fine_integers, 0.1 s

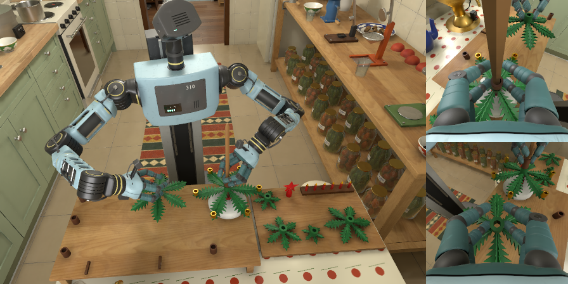R 450 -146 211, -26 78 -57, 95 32 0, 19, tips 19 -17 131, 19 18 131, -19 19 131, -19 -19 131. L 479 73 205, 27 -79 -56, -95 -32 -1, 15, tips 19 16 131, 19 -16 131, -19 -16 132, -19 17 131. Base. Camera 1089 -117 948, -72 18 -67, 26 97 -2
45044,-14626,21087,-13249,-18436,-6905,1898,1858,-1734,13088,1857,1785,13107,-1857,1867,13147,-1857,-1877,13144,47857,7318,20500,19269,-13899,10346,1544,1857,1598,13119,1857,-1566,13115,-1857,-1624,13156,-1857,1655,13132,0,0,0

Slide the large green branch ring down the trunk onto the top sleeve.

44983,-14523,21579,-13249,-18434,-6905,1868,1858,-1726,13091,1857,1748,13097,-1857,1336,12982,-1857,-1327,12970,47855,7336,20500,19269,-13899,10345,2993,1857,2748,13119,1857,-2766,13115,-1857,-1874,12855,-1857,1855,12932,-19,-11,-1
